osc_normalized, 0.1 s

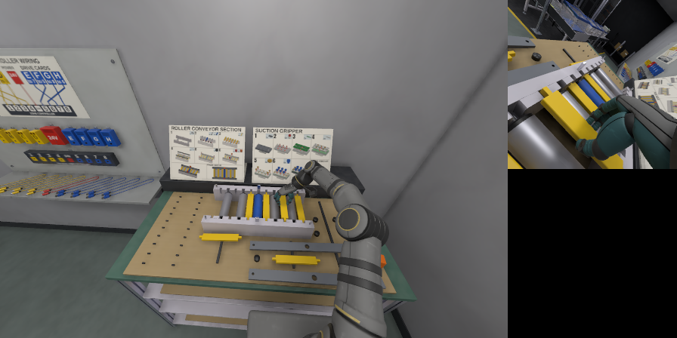R 573 57 110, -1 0 -100, -3 100 0, 25, tips 13 21 104, 18 59 105, 3 59 105. Base. Camera 27 164 714, 80 5 -60, 6 -100 0

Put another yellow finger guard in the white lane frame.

[0.000, 0.001, -0.016, 0.000, 0.000, 0.000, 0.75, 0.000, 0.000, 0.000, 0.000, 0.000, 0.000, 0.000, 0.000, 0.000, 0.000, 0.000, 0.000]
